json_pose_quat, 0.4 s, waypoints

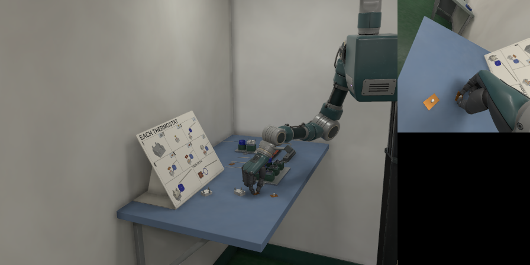R 443 93 15, 1 0 -100, 73 68 1, 2, tips 15 34 124, 16 59 126, 6 43 74, -10 40 66, -22 39 60. Base. Camera 365 1502 642, 19 -94 -27, -98 -19 -5
{"arm": {"position": [0.443, 0.093, 0.015], "rotation": [0.005, 0.400, 0.916, 0.004], "gripper": 0.002, "thumb": [0.015, 0.034, 0.124], "index": [0.016, 0.059, 0.126], "middle": [0.006, 0.043, 0.074], "ring": [-0.010, 0.040, 0.066], "little": [-0.022, 0.039, 0.060]}, "base": [0.000, 0.000, 0.000]}

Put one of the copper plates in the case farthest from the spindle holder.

{"arm": {"position": [0.442, 0.092, 0.019], "rotation": [-0.003, 0.401, 0.916, 0.005], "gripper": 0.000, "thumb": [0.016, 0.042, 0.122], "index": [0.017, 0.051, 0.123], "middle": [0.006, 0.043, 0.070], "ring": [-0.010, 0.040, 0.061], "little": [-0.021, 0.039, 0.056]}, "base": [0.000, 0.001, 0.000]}
